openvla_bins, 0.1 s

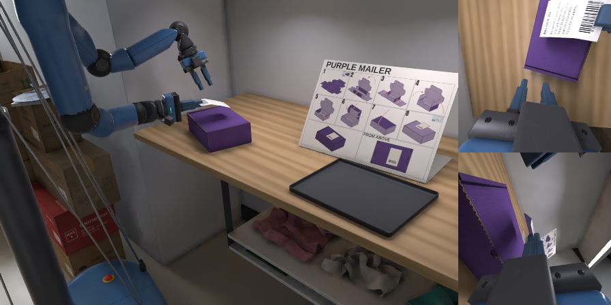R -109 -177 1368, 92 -21 32, -6 -91 -42, 0. L -95 -268 1510, 44 86 25, -84 49 -24, 30. Base. Camera 559, -9 -90 -43

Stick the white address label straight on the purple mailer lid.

134 132 132 126 126 132 0 142 135 113 127 126 132 83 128 128 128
